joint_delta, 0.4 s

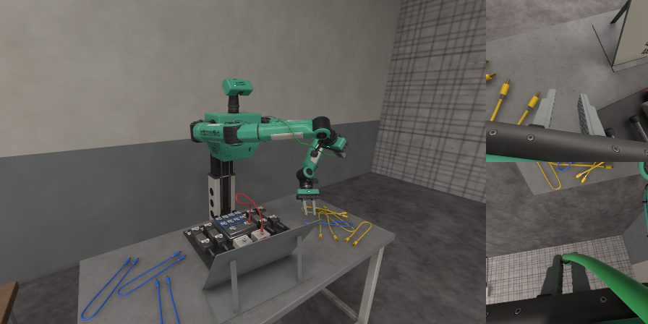R joints 97 2 -86 42 -49 66 -56, 768 136 448, 0 77 -64, -100 1 0, 12. L joints 94 26 -125 96 -135 32 -109, 688 65 136, 54 -33 -78, -52 -86 0, 32. Torso joints 788. Base. Camera 1347 -788 706, -79 53 -29, 56 83 1

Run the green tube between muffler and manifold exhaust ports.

R500500500500500499500488 L499498501500500502501500 B500500500
